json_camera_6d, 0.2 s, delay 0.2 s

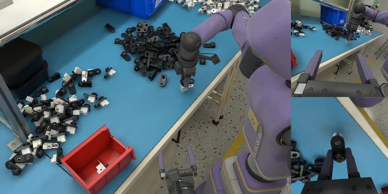R 144 -58 1029, 0 65 76, 23 74 -64, 24. L 80 152 759, -9 -79 60, 99 -15 -5, 68. Camera 791, 0 -66 -75
{"right": {"position": [0.144, -0.058, 1.029], "rotation": [0.973, -0.175, 0.150, 0.230, 0.736, -0.637], "gripper": 0.024}, "left": {"position": [0.080, 0.152, 0.759], "rotation": [-0.131, -0.591, -0.796, 0.988, -0.147, -0.053], "gripper": 0.068}}

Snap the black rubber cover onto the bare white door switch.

{"right": {"position": [0.144, -0.054, 1.035], "rotation": [0.973, -0.181, 0.143, 0.231, 0.734, -0.639], "gripper": 0.000}, "left": {"position": [0.080, 0.152, 0.759], "rotation": [-0.130, -0.590, -0.797, 0.988, -0.146, -0.052], "gripper": 0.068}}
